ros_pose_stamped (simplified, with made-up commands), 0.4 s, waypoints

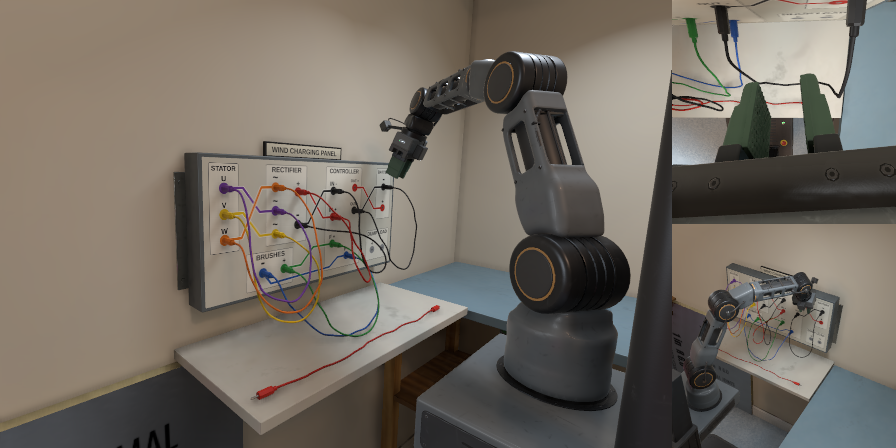R 532 -237 376, 42 4 -91, 14 -99 2, 27. Base. Camera -62 615 378, 69 -71 -15, -72 -70 3
pose: {position: {x: 0.5321, y: -0.2373, z: 0.3763}, orientation: {x: -0.973, y: -0.073, z: -0.217, w: 0.007}}
gripper: {position: 0.0268}
base: {forward: 0.0000, left: 0.0000, turn_left: 0.000}

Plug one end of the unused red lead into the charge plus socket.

pose: {position: {x: 0.4445, y: -0.1193, z: 0.3837}, orientation: {x: -0.955, y: -0.206, z: -0.209, w: 0.041}}
gripper: {position: 0.0216}
base: {forward: -0.0001, left: 0.0000, turn_left: 0.000}
